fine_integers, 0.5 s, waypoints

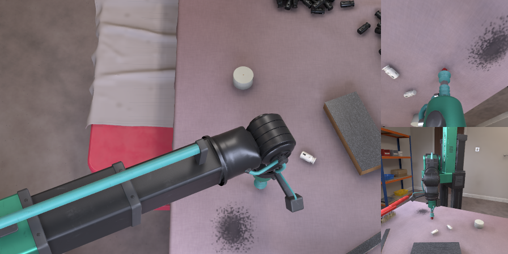R 282 679 758, 0 0 -100, 0 -100 0, 40. Camera 528 290 1881, -34 30 -89, 69 72 -2
28242,67920,75788,31414,13,2,4000

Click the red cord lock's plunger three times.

28193,67895,74755,31414,12,1,4000
